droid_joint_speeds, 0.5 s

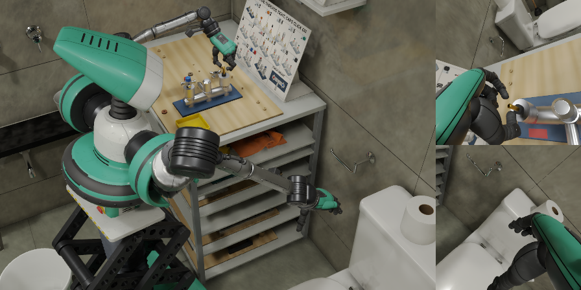R joints 25 146 -51 128 -7 13 129, 362 -468 932, 0 0 -100, 100 0 0, 96, tips 15 -12 123, 21 106 124, 4 106 125, -13 107 122, -28 104 102. L joints 100 44 -80 61 118 -80 -62, 621 236 972, 1 -1 -100, -22 98 -1, 13, tips 18 -27 107, 18 -65 108, 7 -45 63, -10 -43 56, -22 -42 51. Torso joints 200. Base. Camera -407 -1041 2045, 45 59 -67, 77 -63 -4

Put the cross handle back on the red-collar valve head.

[0.00, 0.00, 0.00, 0.00, 0.00, 0.00, 0.00, 0.00, 0.000, 0.000, 0.000, 0.000, 0.000, 0.000, 0.000, 0.000, 0.000, 0.000, 0.000, 0.000, 0.000, 0.000, 0.000, 0.05, 0.10, -0.06, -0.08, -0.09, 0.17, 0.28, 0.80, -0.001, 0.003, 0.000, -0.001, -0.005, -0.001, 0.000, 0.002, 0.015, 0.000, 0.007, 0.013, 0.001, 0.004, 0.012, -0.001, 0.000, 0.000, 0.000]
